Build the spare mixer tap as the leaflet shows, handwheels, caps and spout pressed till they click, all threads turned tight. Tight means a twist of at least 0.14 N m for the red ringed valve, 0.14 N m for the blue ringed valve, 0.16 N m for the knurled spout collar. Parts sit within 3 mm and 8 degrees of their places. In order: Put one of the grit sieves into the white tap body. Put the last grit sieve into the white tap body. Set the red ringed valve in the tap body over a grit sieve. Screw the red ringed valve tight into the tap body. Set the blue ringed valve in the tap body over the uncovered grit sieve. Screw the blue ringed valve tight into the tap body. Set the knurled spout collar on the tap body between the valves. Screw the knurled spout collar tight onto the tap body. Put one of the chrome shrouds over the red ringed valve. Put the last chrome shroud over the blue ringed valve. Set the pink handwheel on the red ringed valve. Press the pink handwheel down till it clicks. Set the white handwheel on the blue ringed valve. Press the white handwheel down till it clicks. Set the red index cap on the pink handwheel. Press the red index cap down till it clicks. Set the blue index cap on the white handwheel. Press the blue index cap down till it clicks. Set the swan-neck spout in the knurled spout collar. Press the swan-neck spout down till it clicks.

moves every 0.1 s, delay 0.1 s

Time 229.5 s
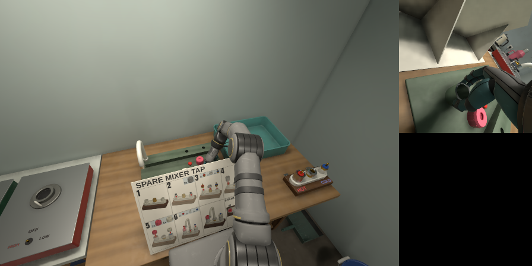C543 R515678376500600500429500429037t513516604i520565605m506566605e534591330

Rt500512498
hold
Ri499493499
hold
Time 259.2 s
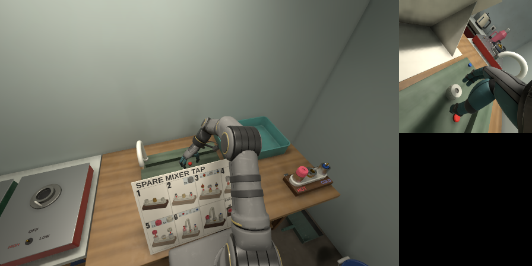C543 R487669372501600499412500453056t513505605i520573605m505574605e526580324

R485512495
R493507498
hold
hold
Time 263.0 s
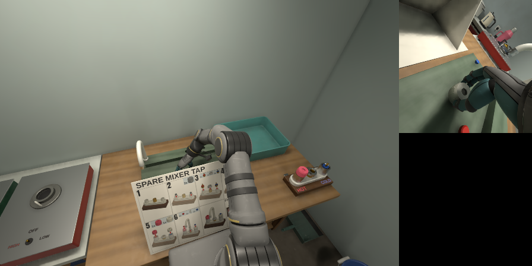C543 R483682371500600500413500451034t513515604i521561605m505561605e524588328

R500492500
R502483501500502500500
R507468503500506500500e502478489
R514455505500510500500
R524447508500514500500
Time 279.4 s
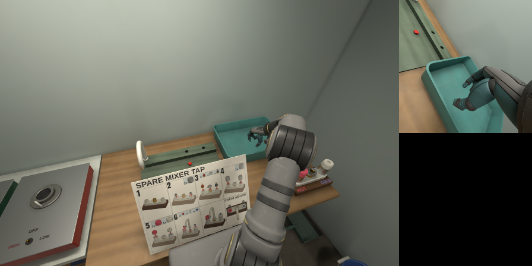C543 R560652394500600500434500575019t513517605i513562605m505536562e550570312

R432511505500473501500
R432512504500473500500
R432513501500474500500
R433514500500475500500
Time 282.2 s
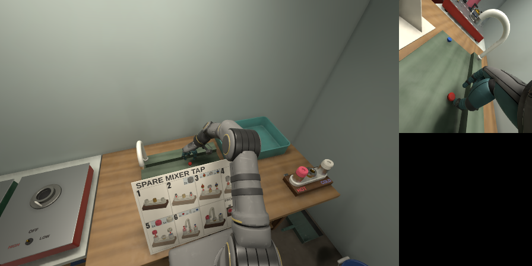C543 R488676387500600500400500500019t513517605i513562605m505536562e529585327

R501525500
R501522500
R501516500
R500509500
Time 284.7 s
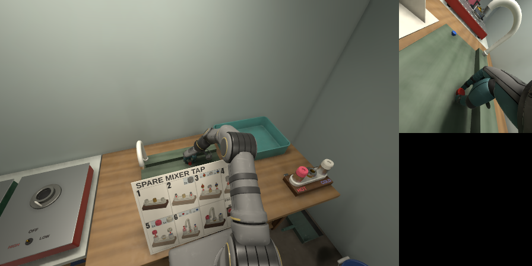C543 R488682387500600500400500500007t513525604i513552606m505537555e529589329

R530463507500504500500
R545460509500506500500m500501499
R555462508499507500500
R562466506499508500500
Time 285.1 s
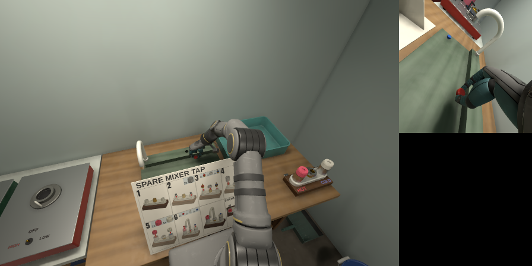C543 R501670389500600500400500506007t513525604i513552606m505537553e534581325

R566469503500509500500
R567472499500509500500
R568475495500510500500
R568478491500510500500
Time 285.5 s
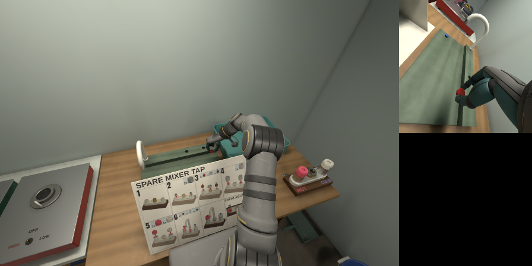C543 R523660390500600500401500517007t513525604i513552606m505538553e542576320

R569480488500511500500
R568482484499511500500
R568484482499512500500
R568486480500512500500
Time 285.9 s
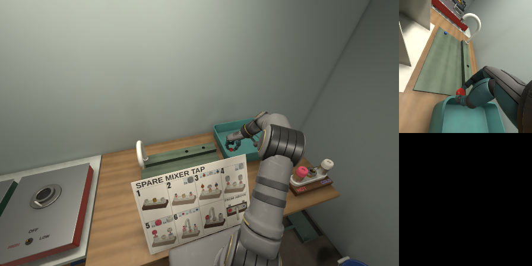C543 R546654385500600500405500530007t513525604i513552606m505538553e550572314

R568488478500512500500
R568490476500511500500
R567491474500511500500
R566493473499511500500e518501490
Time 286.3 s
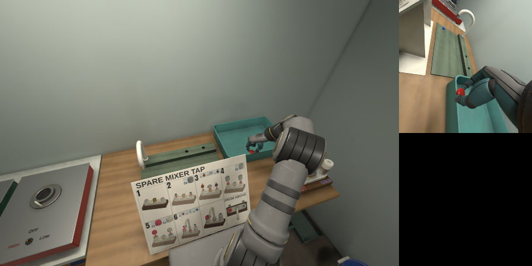C543 R569650377499600500409499542007t513525604i513552606m505538553e557570309

R566494473499511500500
R567497473499510499500
R567499473500509499500
R567501473500508499500
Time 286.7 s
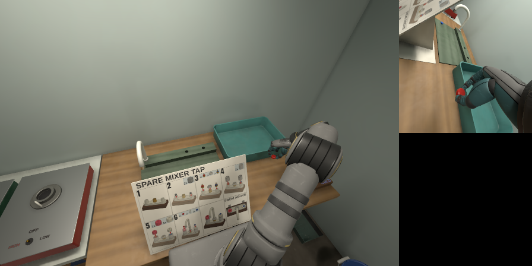C543 R591649368499600500415500553007t513525604i513552606m505538553e564573306

R565502474500508500500
R559505478500507500500
R551507482500505500500
R537508488500503500500
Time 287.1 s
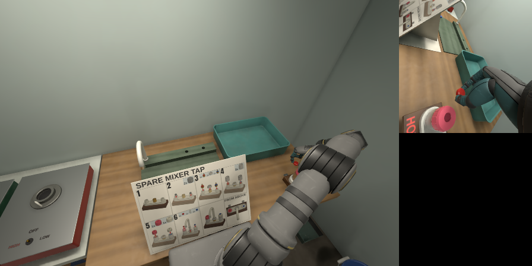C543 R612650360499600500420499560007t513525604i513552606m505538553e574582304

R524508493500502500500t500511497m500500499
R512505497
R504503499500501499500
hold
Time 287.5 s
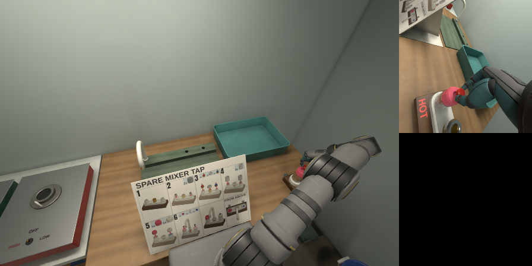C543 R618652358499600500421499561007t513525604i513552606m505538552e577587303

hold
R500499501
R500499501
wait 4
R499500501
hold
hold
R498500501
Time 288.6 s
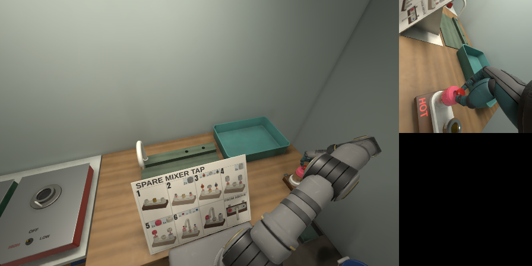C543 R618652358500600500421500561007t513525604i513552606m505538552e577587304

R497501501
R496503501
R497505500
R498506500
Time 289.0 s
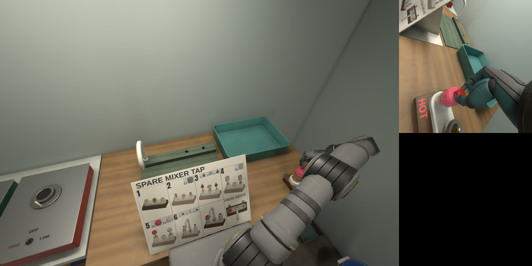C543 R617653358500600500421500561007t513525604i513552606m505538552e577586304

R499506500
R500506500
R500507500
hold
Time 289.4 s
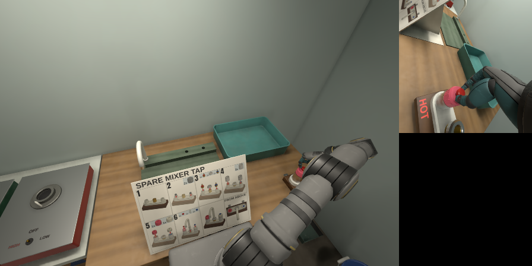C543 R617656358500600500421500561007t513525604i513552605m505538552e577587304

R499504501
R500500501
hold
hold
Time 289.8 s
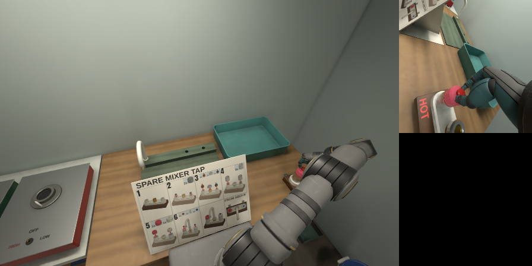C543 R617656358500600500421500561007t513525604i513552605m505538552e577587304

R499500500
hold
hold
Rt500506499i501494498
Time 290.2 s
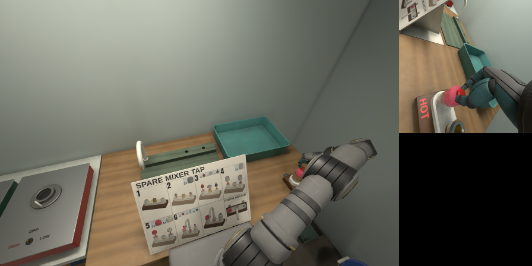C543 R617656358500600500421500561007t513525604i513552605m505538552e577587304

Rt500501500i500499500
Rt500499500i500501500
Rt500499500i500502500
R500500501t500498500i500502500
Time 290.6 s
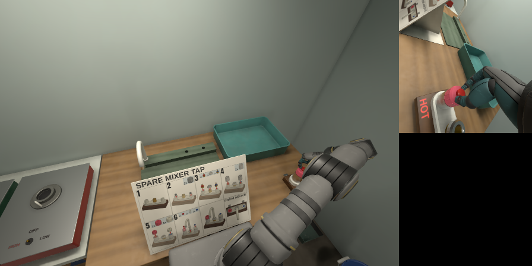C543 R617656358500600500421500561010t512523605i513553605m505538552e577587304

Rt500498500i500503500
Rt501496499i500505500
Rt501498500i500505500
Rt500499500i500505500
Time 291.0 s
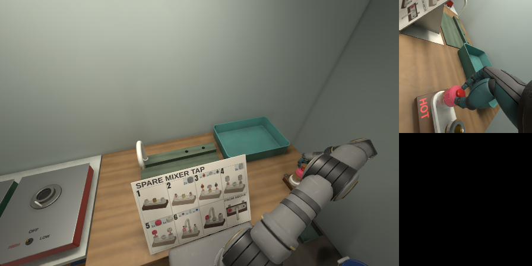C543 R617656358500600500421500561015t513520604i513558605m505538552e577587304

Ri500502500m500499504
R499498500i499500500m500498506
R499497500i500499500m500499506
R500495500m500500505
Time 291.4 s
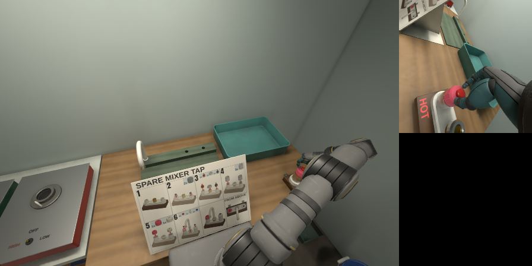C543 R617655358500600500421500561015t513520605i512559605m505536558e577587304

R500494500m500500503
R500493500m500500502
R500494500m500500502
R500495500
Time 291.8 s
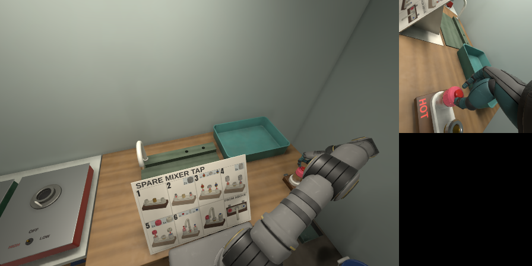C543 R618653358500600500421500561015t513520605i513559605m505536561e577586304

hold
R499498501m500501501
hold
Rt500505500i500495500
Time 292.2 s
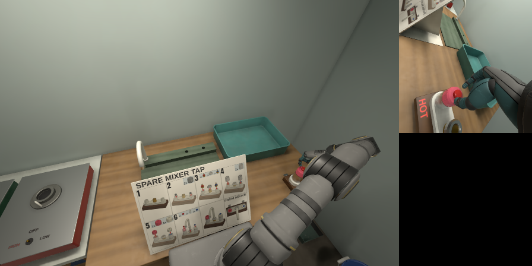C543 R618653358500600500421500561016t513520605i513559605m505536562e577586303

hold
Rt500505500i500495500
Rt500504500i500495500
Rt500504500i500495500
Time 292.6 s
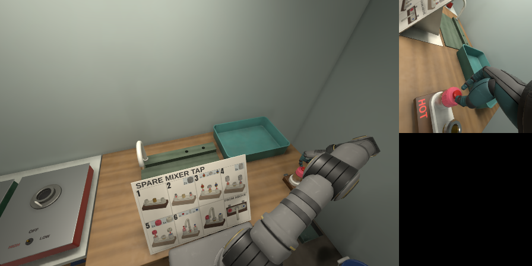C543 R617653358500600500421500561007t513525605i513553605m505537563e577586303

Rt500504500i501495500
Rt500505500i501494500
Rt500505500i501495500
Rt500505500i501494500
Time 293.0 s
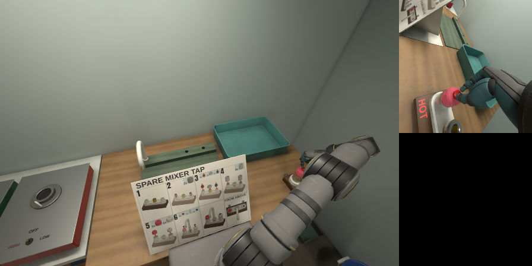C543 R617653358500600500421500561000t513530605i514547606m505537563e577586303

Rt500505500i501495500
R500501500t500505500i500496499
R500503500t500504499i500495499
R500505500t500506497i501492497m500500497
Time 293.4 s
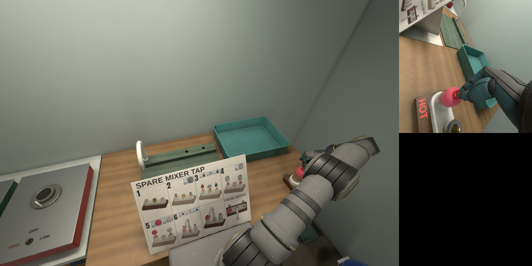C543 R618653358500600500421500561000t513534605i514544606m505537563e577586304

R499506500t500505498i501494498
R499507500t500508497i501492497
R499508500m500500498
R500511501t501509497m500500499
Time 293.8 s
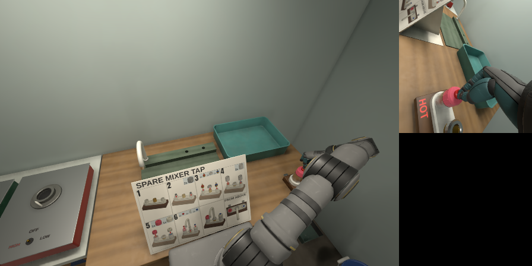C543 R618654358500600500421500561000t512532605i515539604m505537559e577586304

R500513501
R500514501
R500516501
R500518501
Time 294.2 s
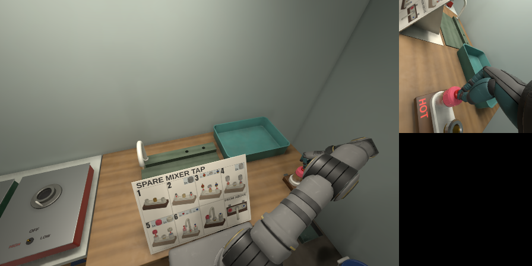C543 R618654359500600501421500561000t512532605i515539604m505537559e578587304

R500521501
R501501502
R500501501
hold
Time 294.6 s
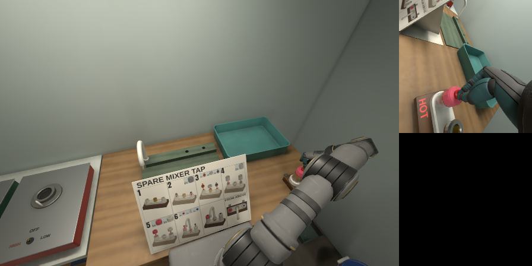C543 R618654359500600500421500561000t512532605i515539604m505537559e577587304

hold
Rt501508499i500499500
Rm500500501
R499501501
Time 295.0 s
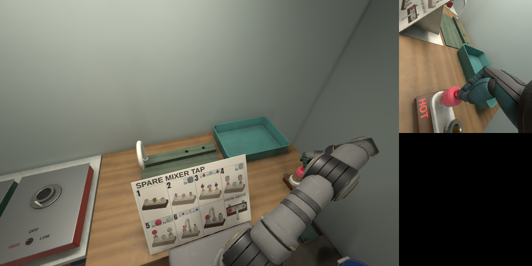C543 R618654358500600500421500561000t512533605i514540605m505537559e577586304

R497497501t501501499i499504501m500500502
R491493504500499500500t501491499i499514501m500500502
R476488509500496499500t501485499i499520500m500500502
R459486514501493499500t500485499
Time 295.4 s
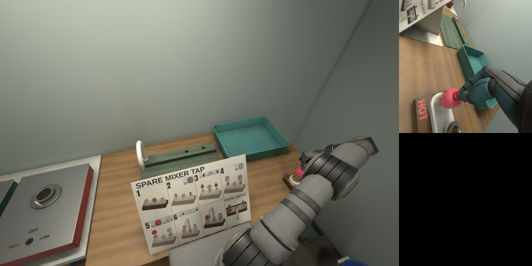C543 R615652359500600500420500560005t513526605i513551606m505537561e575584304

R444485517501491499500
R435486517501489499500t500496500
R431486515501487499500
R429487513501485500500
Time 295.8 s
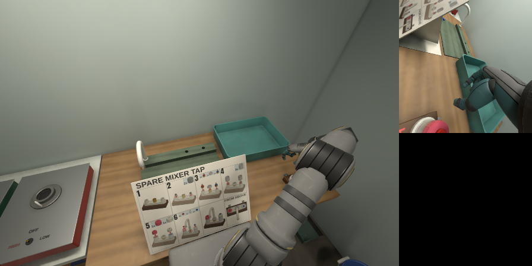C543 R595647365502600502414501551019t512517604i513562605m505537562e565572304

R429488510502484500500
R428489508502483500500
R428489506502482499500
R428490505502482499500
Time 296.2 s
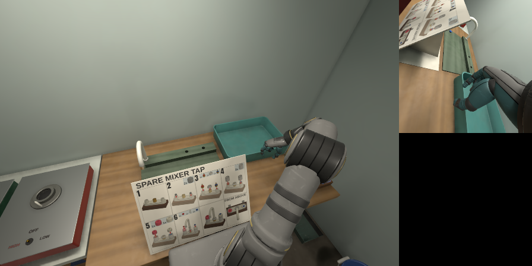C543 R571643368502600504406500533019t512517604i513562605m505537562e555564302

R428491503502481500500
R428492501502481500500
R428493499502480500500
R428494498502479500500
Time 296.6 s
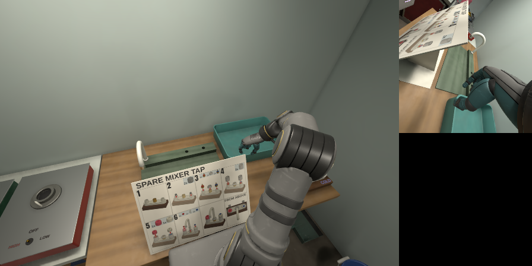C543 R547640369501600507401501512019t512517604i513562605m505537562e547560300

R428496496502479501500
R428497495502479501500
R428499494503479501500
R428501492503479501500
